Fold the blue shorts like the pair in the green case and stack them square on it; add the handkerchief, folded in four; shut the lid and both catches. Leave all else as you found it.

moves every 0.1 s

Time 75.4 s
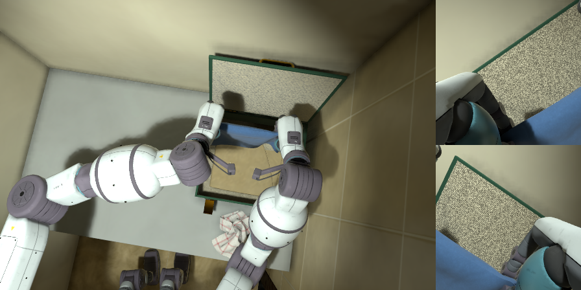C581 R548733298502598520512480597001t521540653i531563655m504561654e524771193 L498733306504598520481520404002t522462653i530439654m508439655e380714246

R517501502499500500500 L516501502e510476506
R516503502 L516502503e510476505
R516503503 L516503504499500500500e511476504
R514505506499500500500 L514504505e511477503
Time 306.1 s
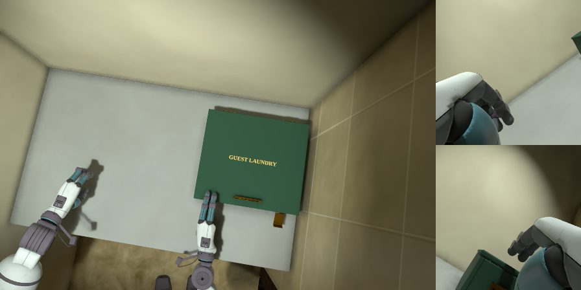C581 R490807240512557581509418557112t521491653i530624655m506624655e518794071 L375798260513591540473542413046t521475653i530410654m506409655e307767115

R501495503
R501495503
R501494502500500499500t500504501
R500493502t500506502
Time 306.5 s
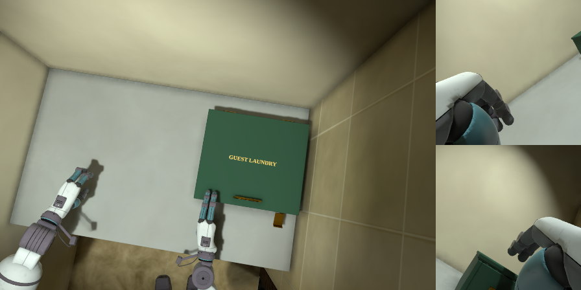C581 R490806240512558581509418557117t521487652i530624655m506624655e519794072 L375798260513591540473542413046t521475653i530410654m506409655e307767115

R500493500t500508502
R500494499t500510503
R500494499t500512503
R500494500t500513503
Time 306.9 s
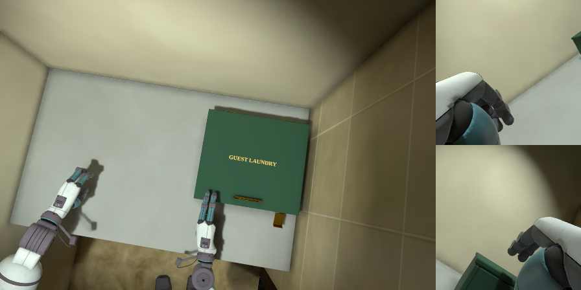C581 R490803239513558580508419557118t522486652i530624655m506624655e519793072 L375798260513591540473542413046t521475653i530410654m506409655e307767115

R500493501t500514503
R500493501t500514503
R500501501500500500500t500515503
R501504502501500500500t500516503
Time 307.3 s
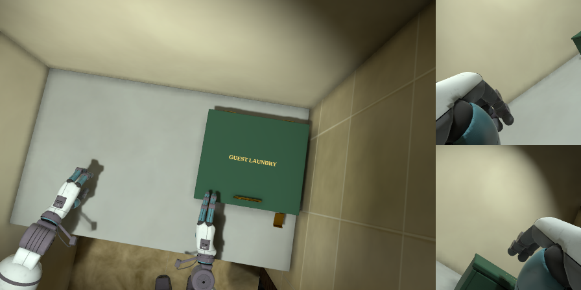C581 R490802239513559580508419558115t521488652i530624655m506624655e520793071 L375798260513591540473542413046t521475653i530410654m506409655e307767115

Rt500515503
Rt500514503
Rt500515503
hold
hold
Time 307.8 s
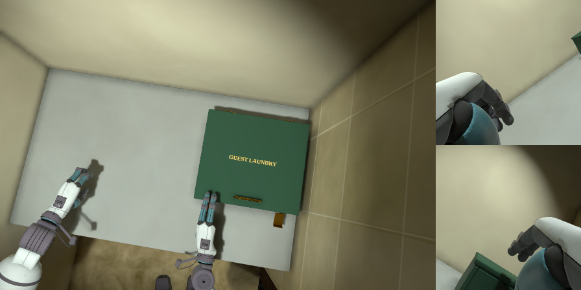C581 R490803239512559580509419558114t522490653i530624655m506624655e520793071 L375798260512591540473542413046t521475653i530410654m506409655e307767115

R500500502503500500500t500516503
R500502499
R500505499503500500500t500516503
R501506501
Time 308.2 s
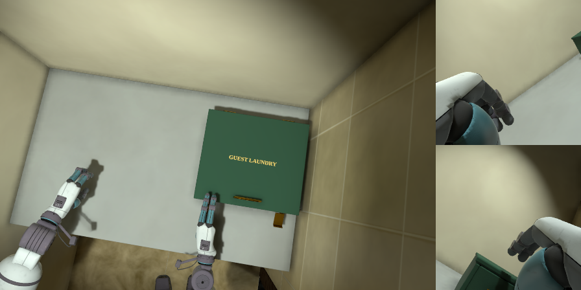C581 R490804238512557581509418556109t521495654i530624655m506624655e518793069 L375798260513591540473542413046t521475653i530410654m506409655e307767115

R501507503
R501507504t500510502
R500505504
Rt500508502
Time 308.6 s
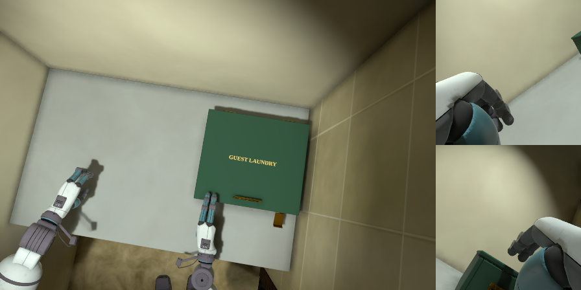C581 R490807239512557581509418556107t521496654i530624655m506624655e517794070 L375798260512591540473542413046t521475653i530410654m506409655e307767115

R500499501t500507501
Rt500506501
Rt500505501
Rt500504501
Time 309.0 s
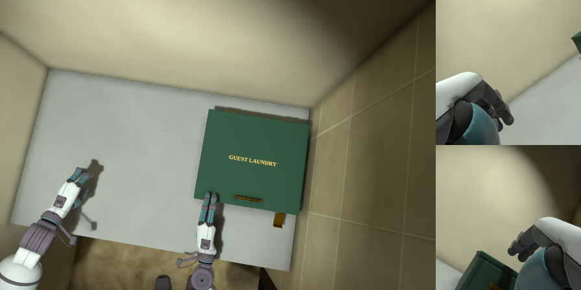C581 R490807238512556582509417556108t521496654i530624655m506624655e517794070 L375798260513591540474542413046t521475653i530410654m506409655e307767115

R500501500t500503501
R499504497t500503500
R499506496500500499500t500502500
R499507498t500499499
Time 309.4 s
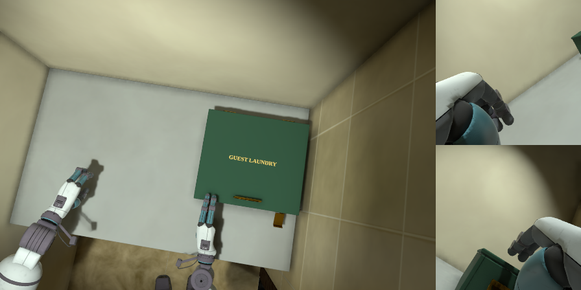C581 R490808237513556582508417556106t521498655i530624655m506624655e517793069 L375798260513591540473542413046t521475653i530410654m506409655e307767115

R500506502t500495499
R501504506t500495499
R502501509
R502500509t500498500
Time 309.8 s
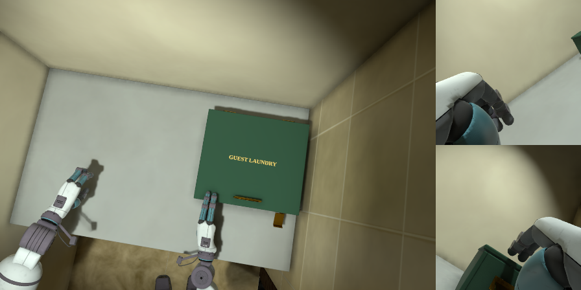C581 R490810240513556582508417556111t521493653i530624655m506624655e517794071 L375798260512591540474542413046t521475653i530410654m506409655e307767115

R501499509
R501498509
R501498507
hold
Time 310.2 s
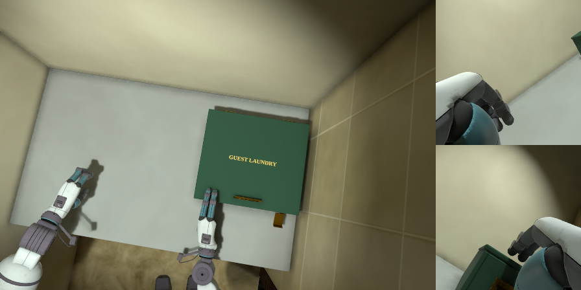C581 R491810243513557581508418556116t521487652i530624655m506624655e517795074 L375798260513591540473542413046t521475653i530410654m506409655e307767115

Rt501505501
Rt501506502
Rt501507502
R500498501
R500495501500500500500t501508502
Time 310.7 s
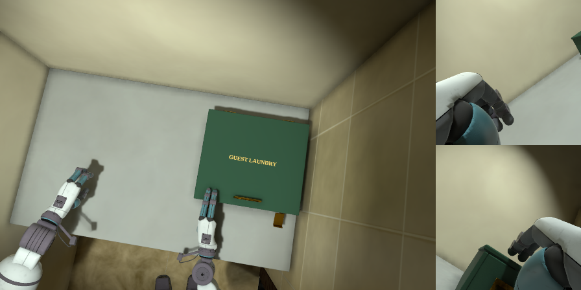C581 R491809243513557581508418556116t521488652i530624655m506624655e517795074 L375798260513591540473542413046t521475653i530410654m506409655e307767115

R500493501t501509502
R500493501499500501500
R500493501t500510502
R500493500t500511502
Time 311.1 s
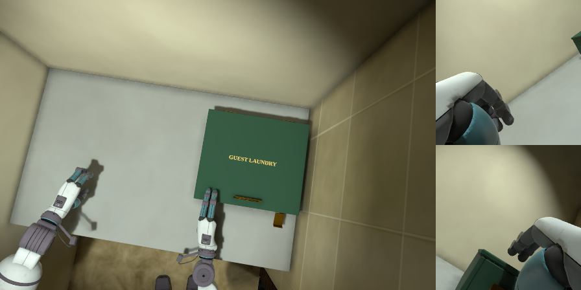C581 R491807242512558581509419557116t521488652i530624655m506624655e517794073 L375798260513591540473542413046t521475653i530410654m506409655e307767115

R500493499
R500493499t500512503
R500494499
R500495499t500511502
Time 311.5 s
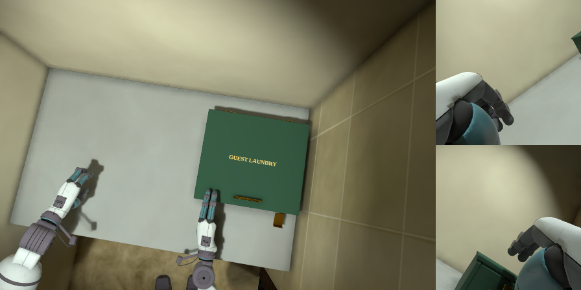C581 R490805241512558581509418557108t521495654i530624655m506624655e517794072 L375798260512591540474542413046t521475653i530410654m506409655e307767115

R499495499t500507501
R499494499t500504501
R499494499t500501500
R499495498t500498500
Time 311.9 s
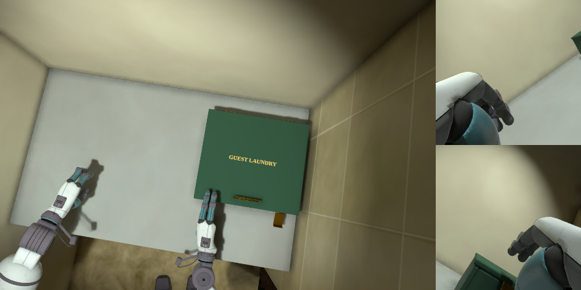C581 R490803240512558581509418557104t521499655i530624655m506624655e518794072 L375798260513591540473542413046t521475653i530410654m506409655e307767115

R500494499t500497500
R500494499t500496500
R500493499t500496499
R500494499t500497499
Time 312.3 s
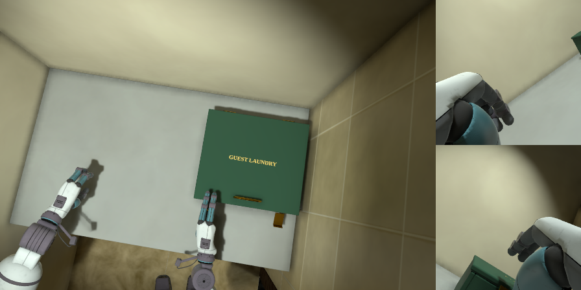C581 R490800240512558581509418557111t521493654i530624655m506624655e518794071 L375798260513591540473542413046t521475653i530410654m506409655e307767115

R500494500t500497499
R500494500
R500493500t500499500
R500494500
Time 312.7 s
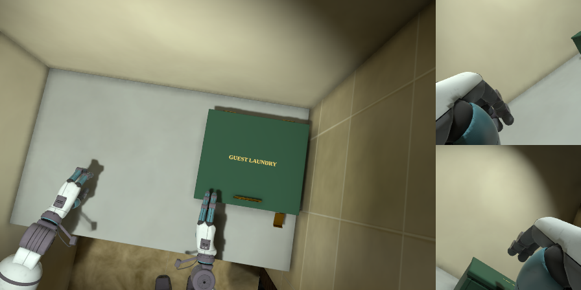C581 R490798239512558581509418557113t521490653i530624655m506624655e519793071 L375798260513591540473542413046t521475653i530410654m506409655e307767115

R500494501
R500494501t500502500
R500494501
R500494502
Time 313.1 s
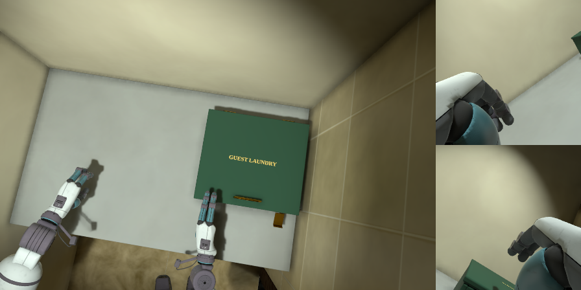C581 R490795240512558581509418557112t521492653i530624655m506624655e520793072 L375798260513591540473542413046t521475653i530410654m506409655e307767115

R500494502
R500494502e507499504
R501494502
R501494503
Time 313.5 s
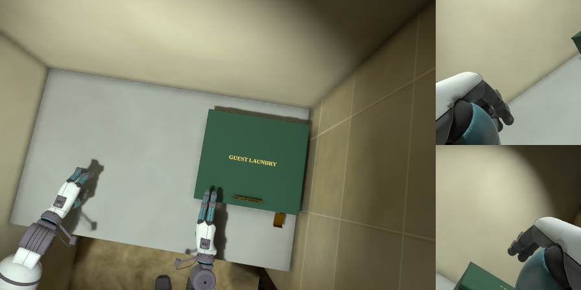C581 R490793241512558581509418557112t521492653i530624655m506624655e523793074 L375798260512591540473542413046t521475653i530410654m506409655e307767115

R500495503
R500495503
R500495503
R501496503
